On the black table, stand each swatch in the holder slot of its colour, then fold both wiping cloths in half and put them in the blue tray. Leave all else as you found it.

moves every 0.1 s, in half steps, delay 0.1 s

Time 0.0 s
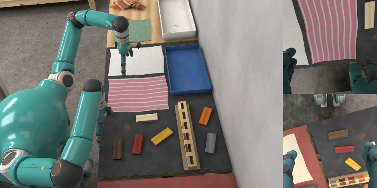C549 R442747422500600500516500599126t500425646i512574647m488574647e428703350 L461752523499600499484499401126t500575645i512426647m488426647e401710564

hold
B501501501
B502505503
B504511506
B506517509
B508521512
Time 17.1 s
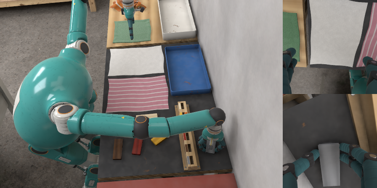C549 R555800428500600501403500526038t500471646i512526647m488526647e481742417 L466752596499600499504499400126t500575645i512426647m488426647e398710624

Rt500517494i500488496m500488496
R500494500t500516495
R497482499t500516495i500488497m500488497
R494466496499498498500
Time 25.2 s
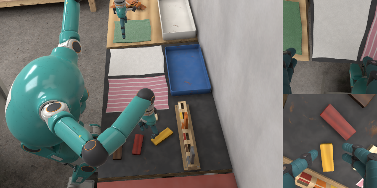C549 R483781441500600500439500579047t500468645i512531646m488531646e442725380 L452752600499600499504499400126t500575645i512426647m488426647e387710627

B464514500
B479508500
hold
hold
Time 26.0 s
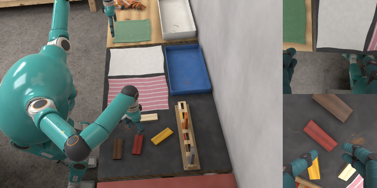C549 R470781446500600500439500579047t500468645i512531646m488531646e426725385 L439752605500600499504499400126t500575645i512426647m488426647e372710632

hold
R522508496
R546516493
R567524489
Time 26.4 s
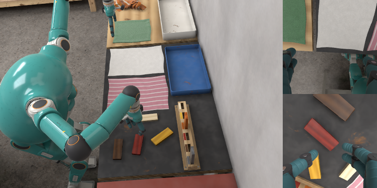C549 R473782445500600500439500579047t500468645i512531646m488531646e426725386 L439752605500600499504499400126t500575645i512426647m488426647e371710632

R578528486
R577530487
R567534489
R546534493e521510520
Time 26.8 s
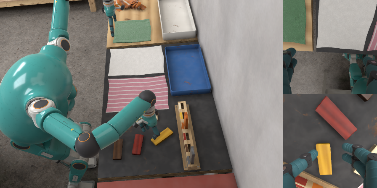C549 R488788443499600500439500579047t500468645i512531646m488531646e433729391 L439752605499600499504499400126t500575645i512426647m488426647e371710632

R528532495
R514518499
R504508499
hold
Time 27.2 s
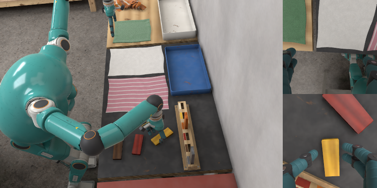C549 R494793442500600500439500579047t500468645i512531646m488531646e437732394 L439752605499600499504499400126t500575645i512426647m488426647e371710632

hold
hold
hold
R501500502
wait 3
R501510502501498502500
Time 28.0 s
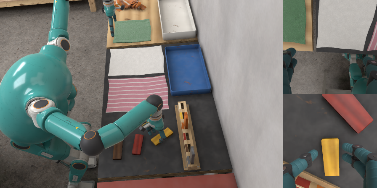C549 R494793442500600500439500579047t500468645i512531646m488531646e437732394 L439752605499600499504499400126t500575645i512426647m488426647e371710632

R501522502
R500530500
R500528500
R500520500
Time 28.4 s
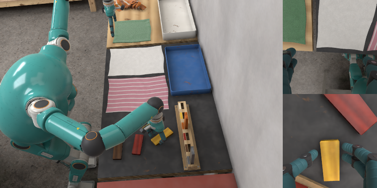C549 R494798443499600500438499579047t500468645i512531646m488531646e437733394 L439752605499600499504499400126t500575645i512426647m488426647e371710632

R500514500
hold
hold
hold
